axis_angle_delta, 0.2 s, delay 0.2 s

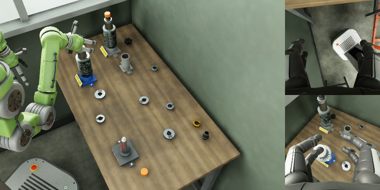R 589 -110 1043, 75 1 -66, 1 -100 0, 48, tips 19 -32 146, 18 32 146, -18 32 147, -18 -32 147. L 362 141 899, 8 -21 -97, -64 -76 11, 126, tips 18 74 147, 18 -74 147, -18 -74 147, -18 74 147. Camera -156 -838 1934, 54 31 -79, 50 -87 0

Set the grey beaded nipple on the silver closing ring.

right position: -0.6 -9.8 -1.9; rotation: -0.05 -0.03 -1.00 9.1; gripper: 4.3; thumb: 0.0 0.1 0.1; index: 0.0 -0.2 0.1; middle: 0.0 -0.2 0.0; ring: 0.0 0.1 0.0
left position: 0.0 0.0 0.0; rotation: 0.69 -0.35 0.64 0.1
